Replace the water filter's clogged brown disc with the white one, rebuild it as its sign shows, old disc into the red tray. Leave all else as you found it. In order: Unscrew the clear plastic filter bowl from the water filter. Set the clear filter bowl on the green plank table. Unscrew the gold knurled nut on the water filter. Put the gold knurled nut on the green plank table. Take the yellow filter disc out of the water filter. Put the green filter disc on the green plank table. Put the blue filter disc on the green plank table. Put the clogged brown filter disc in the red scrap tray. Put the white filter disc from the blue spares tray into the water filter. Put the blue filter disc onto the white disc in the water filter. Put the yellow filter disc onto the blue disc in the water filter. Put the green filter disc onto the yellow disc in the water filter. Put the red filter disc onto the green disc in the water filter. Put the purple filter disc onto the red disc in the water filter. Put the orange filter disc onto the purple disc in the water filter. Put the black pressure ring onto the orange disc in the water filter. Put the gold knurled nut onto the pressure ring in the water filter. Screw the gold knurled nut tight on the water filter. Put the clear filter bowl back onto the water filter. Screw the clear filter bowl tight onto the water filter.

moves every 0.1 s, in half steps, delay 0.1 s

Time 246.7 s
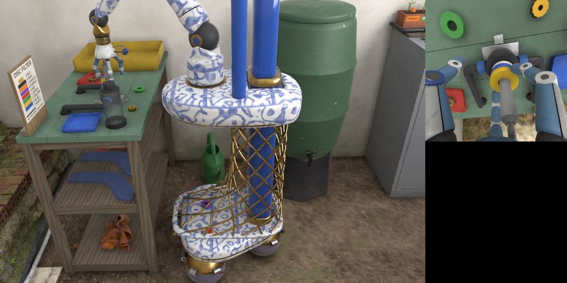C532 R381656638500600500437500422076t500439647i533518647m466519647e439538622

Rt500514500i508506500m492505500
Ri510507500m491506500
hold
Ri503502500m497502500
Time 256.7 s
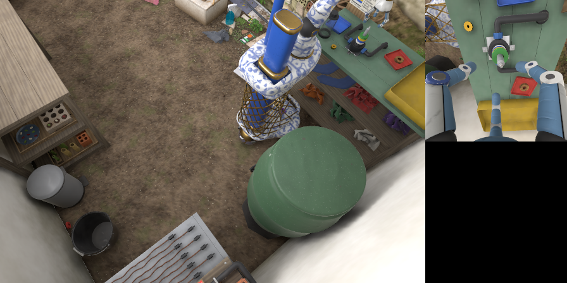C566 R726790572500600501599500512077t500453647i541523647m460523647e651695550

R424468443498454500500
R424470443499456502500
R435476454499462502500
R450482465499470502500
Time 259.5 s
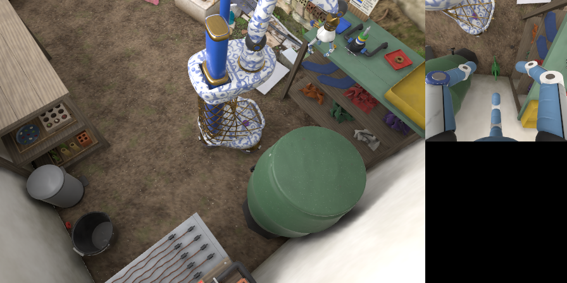C566 R625781504500600500598500522077t500453647i541523647m460523647e549690513

B435519463
B435519463
B437518464
B438518465
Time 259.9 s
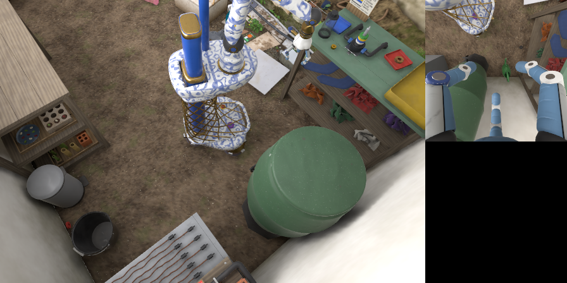C566 R594781492500600500599500511077t500453647i541523647m460523647e520690509

B441517466
B443516467
B446515470
B450514472
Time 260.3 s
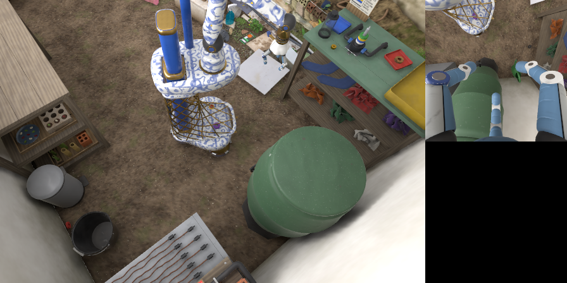C566 R566781485500600500600500501077t500453647i541523647m460523647e494690509

B454513474
B458512476
B462511478
B467509481
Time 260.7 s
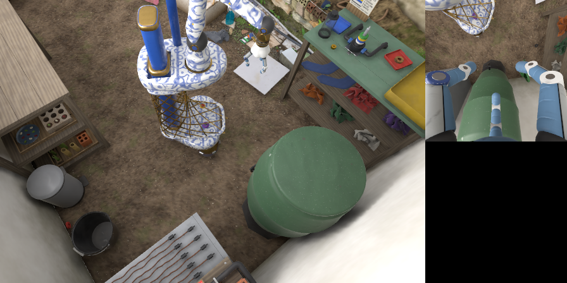C566 R545781481501600500600499493077t500453647i541523647m460523647e475690511

B472507484
B477506487
B482505490
B488503493
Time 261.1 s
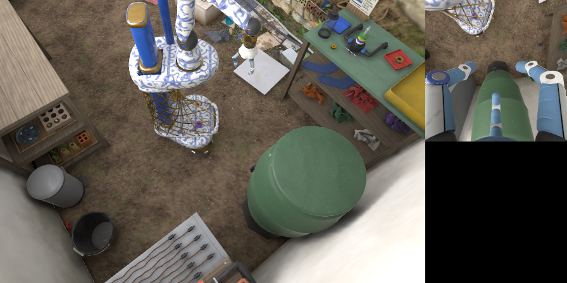C566 R533781480501600500599499489077t500453647i541523647m460523647e464690513

B494501497
B498499498
B500497496
B499493491
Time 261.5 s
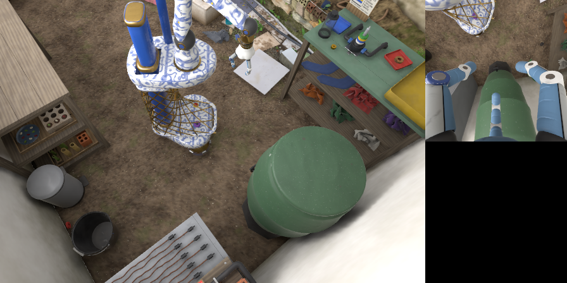C566 R531781478500600500599500488077t500453647i541523647m460523647e463690512

B498488486
B497484481
B497481477
B496478473
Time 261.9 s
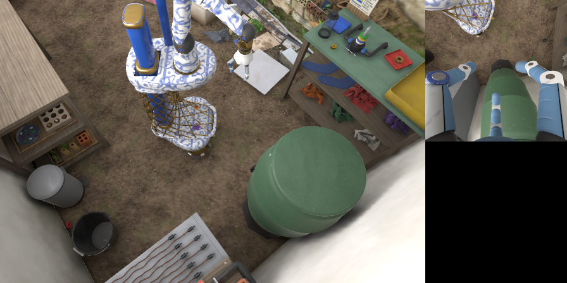C566 R528781467500600500598500483077t500453647i541523647m460523647e461690505

B495474468
B494470464
B494467460
B494464456
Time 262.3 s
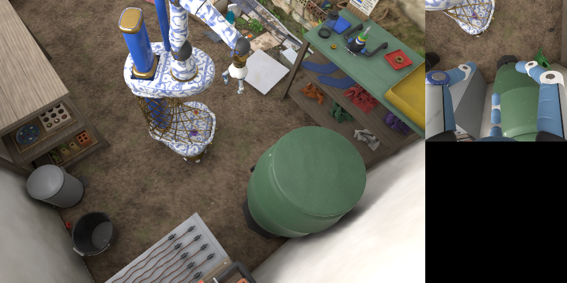C566 R519781446500600500596500472077t500453647i541523647m460523647e457690490

B493462453
B491459449
B491456446
B491453443
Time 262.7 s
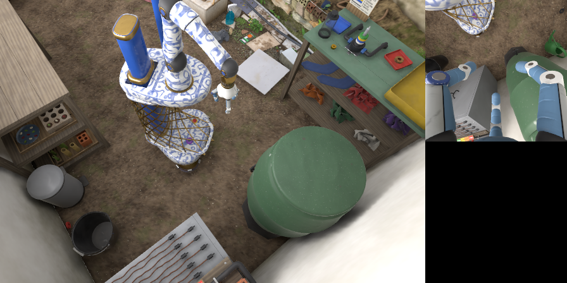C566 R503781417500600500591500458077t500453647i541523647m460523647e449690470

B490452441
B489450439
B489449438
B489448436
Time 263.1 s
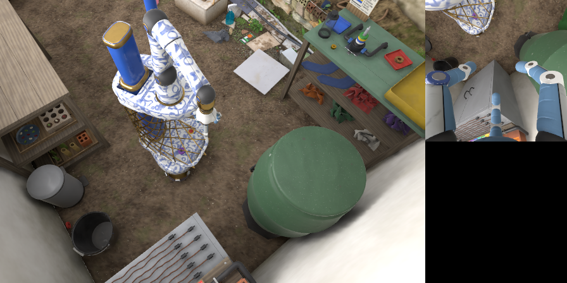C566 R479781386501600500581500442077t500453647i541523647m460523647e434690448

B489448435
B489447435
B489446434
B489446434
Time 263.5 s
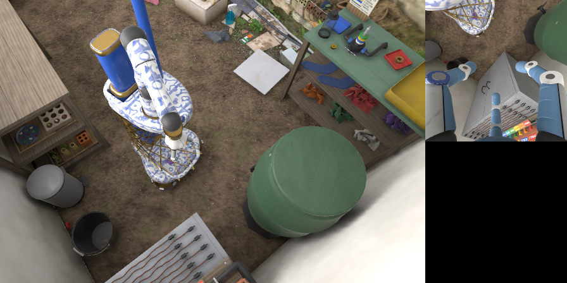C566 R446781358500600500568500427077t500453647i541523647m460523647e415690428

B488447434
B489448436
B489449437
B490450438
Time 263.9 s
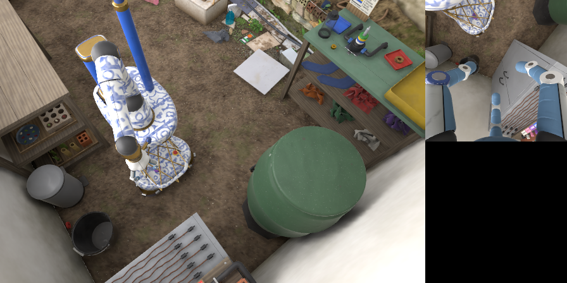C566 R409781337500600500553500415077t500453647i541523647m460523647e392690412

B490451440
B490452442
B491455445
B491457448
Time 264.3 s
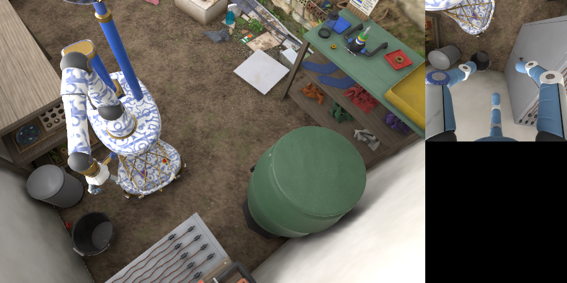C566 R372781325501600500537500407077t500453647i541523647m460523647e369690401

B492459450
B493462454
B494465457
B494469461
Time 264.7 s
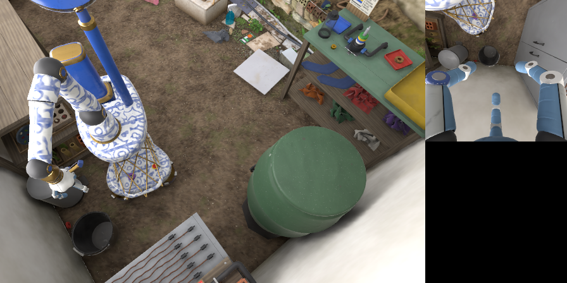C566 R342781320501600500523500403077t500453647i541523647m460523647e350690396

B494472465
B495475469
B496478474
B497482478
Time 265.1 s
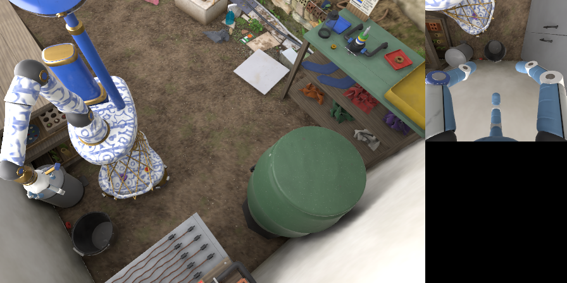C566 R321781319500600500514500401077t500453647i541523647m460523647e336690394

B498486483
B499490487
B499493492
hold
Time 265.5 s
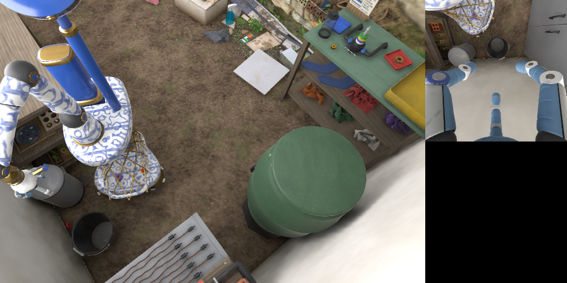C566 R312781320500600500509500400077t500453647i541523647m460523647e330690394

hold
hold
hold
hold
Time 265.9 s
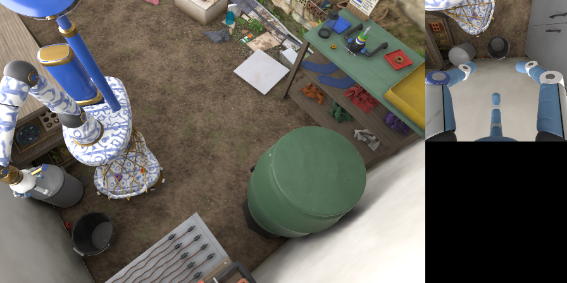C566 R312781320500600500509500400077t500453647i541523647m460523647e330690394

hold
R500502500
R500508500e500510500
R500516500e500518500
R500522500e500524500
